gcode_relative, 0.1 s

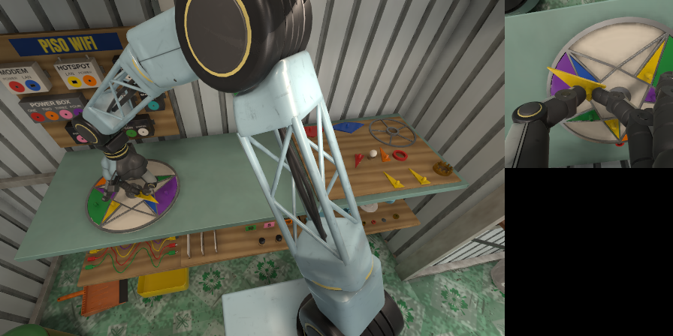R 533 461 101, 3 2 -100, 19 98 3, 6, tips 0 -16 176, 30 102 174, 0 14 178, -30 95 176. Base. Camera 17 189 723, 65 -13 -75, -19 -98 0

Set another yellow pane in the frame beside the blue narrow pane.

G91 G1 X0.3 Y8.4 Z-12.0 A0.0 B0.0 C0.0 S0.0
M100 (thumb) 0.0 1.6 -1.0
M100 (middle) 0.0 -2.1 -1.6
